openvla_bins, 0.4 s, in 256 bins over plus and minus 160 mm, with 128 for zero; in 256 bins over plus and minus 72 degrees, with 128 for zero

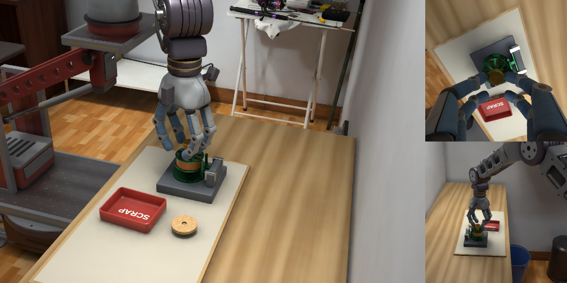R -55 5 880, -4 86 51, 78 34 -52, 28, tips 18 -22 147, 18 22 147, -18 21 147, -18 -21 146. Base. Camera 561, 4 -86 -51

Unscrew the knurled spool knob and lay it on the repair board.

124 122 138 125 206 175 56 128 128 128 128 128 128 128 128 128 128 128 128 128 128 128
